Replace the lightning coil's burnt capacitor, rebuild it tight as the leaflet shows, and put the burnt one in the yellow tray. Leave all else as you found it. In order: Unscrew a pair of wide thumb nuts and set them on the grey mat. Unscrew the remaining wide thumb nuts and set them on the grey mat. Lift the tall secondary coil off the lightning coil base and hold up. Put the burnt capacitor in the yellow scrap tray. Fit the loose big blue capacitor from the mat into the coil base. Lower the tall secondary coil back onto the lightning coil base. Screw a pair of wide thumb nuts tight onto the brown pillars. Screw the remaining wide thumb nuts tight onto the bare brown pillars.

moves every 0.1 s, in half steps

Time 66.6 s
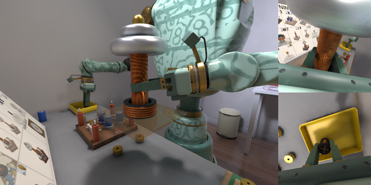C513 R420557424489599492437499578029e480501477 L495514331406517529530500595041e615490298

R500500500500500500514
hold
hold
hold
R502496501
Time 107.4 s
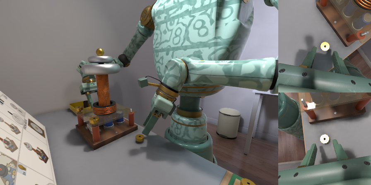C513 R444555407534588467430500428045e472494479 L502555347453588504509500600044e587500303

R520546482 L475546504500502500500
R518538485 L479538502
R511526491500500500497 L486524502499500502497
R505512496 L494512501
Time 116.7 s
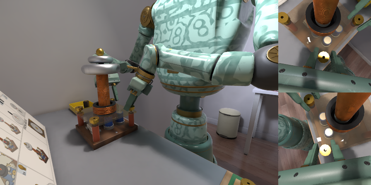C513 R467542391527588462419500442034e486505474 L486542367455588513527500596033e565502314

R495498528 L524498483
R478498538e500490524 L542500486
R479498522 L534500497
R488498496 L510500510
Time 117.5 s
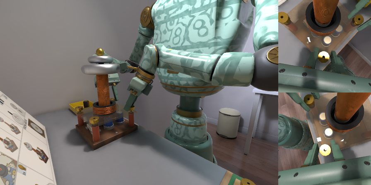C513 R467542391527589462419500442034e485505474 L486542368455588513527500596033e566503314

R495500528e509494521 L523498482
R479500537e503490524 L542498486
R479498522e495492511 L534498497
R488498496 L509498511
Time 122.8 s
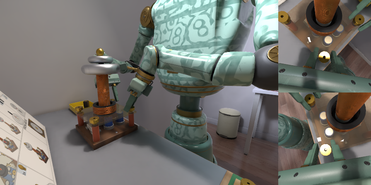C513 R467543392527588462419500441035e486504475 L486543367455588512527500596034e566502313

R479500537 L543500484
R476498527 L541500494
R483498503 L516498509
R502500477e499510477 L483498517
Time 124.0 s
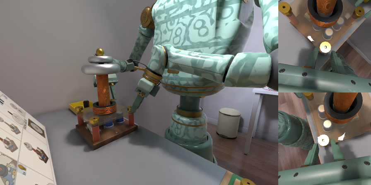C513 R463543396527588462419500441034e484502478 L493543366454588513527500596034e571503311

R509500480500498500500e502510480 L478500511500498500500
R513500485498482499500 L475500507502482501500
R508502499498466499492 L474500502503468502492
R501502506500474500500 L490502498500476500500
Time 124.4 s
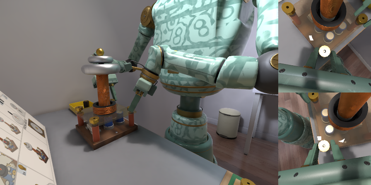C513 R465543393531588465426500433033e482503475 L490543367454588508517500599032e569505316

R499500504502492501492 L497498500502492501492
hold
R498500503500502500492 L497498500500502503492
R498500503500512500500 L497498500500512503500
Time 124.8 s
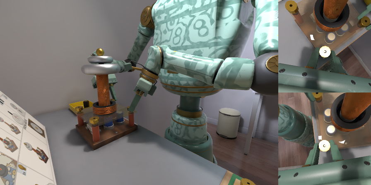C513 R465543393534588467430500428029e481503474 L490543366454588505510500599029e569506317

R498500503502526501500 L497498500502526501500
R498500503502538501500e535510517 L497500500500538500500
R498500503500542500500 L499500502500540500500
R498500503500536500500 L499500502500536500500
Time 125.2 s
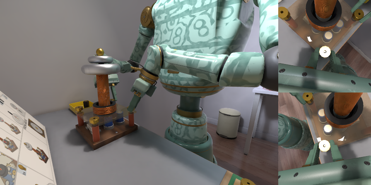C513 R465543393525588461416500446029e487504477 L490543366456588515532500595029e568502311

R498500503500530500500 L499500502500530500500
L499500502500518500500
R498500503500510500500
hold
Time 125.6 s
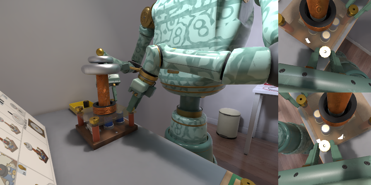C513 R465543393521588458411500455029e489505478 L490543366457588520542500591028e568500309

hold
R500500500500500500500
hold
hold
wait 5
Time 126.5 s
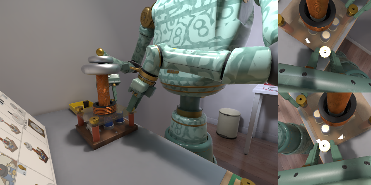C513 R465543393521588458411500455029e489505478 L490543366458588520543500590028e568500308

R500500500500500500513 L499500502500504500513
hold
hold
hold
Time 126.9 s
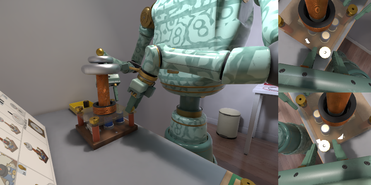C513 R465543393521588458410500455042e489505478 L489543367458588521544500590041e567500308

R500496503 L503496500
R497484508500504500500 L507488497
R493470517500506500518 L511478495
R492452526500510500500 L519462491
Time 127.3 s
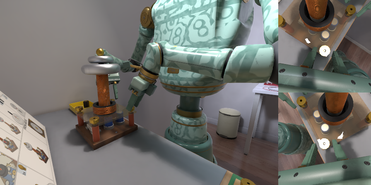C513 R464540395520588457409500458054e488503480 L491541366458588521545500589041e568499307

R493440531500514500500e488472538 L524448487500502500518
R496444529500524500500 L525444486500504500500
R498454523500532500500 L525448486500508500500
R501468516500528500500 L517460490500508500500
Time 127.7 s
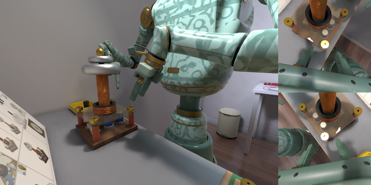C513 R463528401512588455403500474060e487497489 L496529363458588523548500588059e569495301

R500480510500518500500 L509476494
L504488498
hold
hold
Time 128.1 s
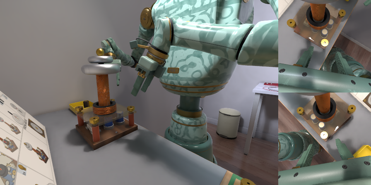C513 R463526402508588454402500482060e488496491 L497526362459588523549500587059e569493299

L500500500500502500500
R502498501
hold
hold
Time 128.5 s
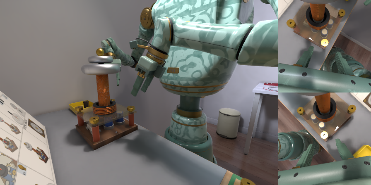C513 R463525402508588454402500482060e488496491 L497526362459588524550500587059e569493299

hold
hold
hold
hold
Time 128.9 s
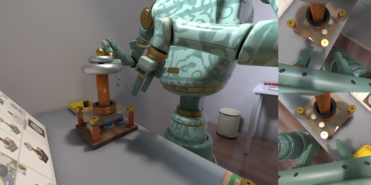C513 R463525402508588454402500482060e488496491 L497526362459588523550500587059e569493299

hold
hold
hold
hold
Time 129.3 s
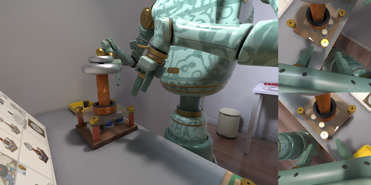C513 R463525402508588454402500482060e488496491 L497526362459588523550500587059e569493299

done
